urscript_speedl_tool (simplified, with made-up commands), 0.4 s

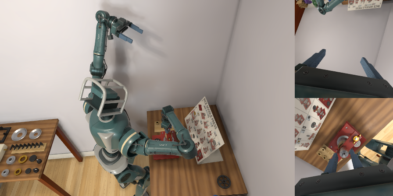R 29 1182 774, 0 100 0, -56 0 -83, 38. L -119 543 955, 82 39 -42, 42 10 90, 110. Base. Camera 2212, -8 73 67, 99 10 0

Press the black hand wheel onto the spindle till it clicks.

right: speedl(in_tool([0.179, -0.030, -0.052, 0.01, 0.00, -0.03]), a=5)
right: rq_move(71)
left: speedl(in_tool([0.000, 0.000, 0.000, 0.00, 0.00, 0.00]), a=5)
left: rq_move(0)
set_base([0.000, 0.000, 0.000])
